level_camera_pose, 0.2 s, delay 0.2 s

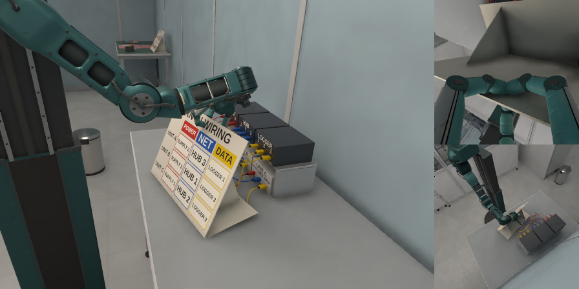R -27 353 882, -45 85 27, -9 25 -96, 1, tips 0 -6 135, 6 3 135, -12 7 136. Base. Camera 596, 1 42 91, 100 -3 0
R493588471455585527491525404001t500500500i500500500m500500500 B500500500

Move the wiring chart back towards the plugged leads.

R495589471456585527491526404008t500515485i482490480m524486477
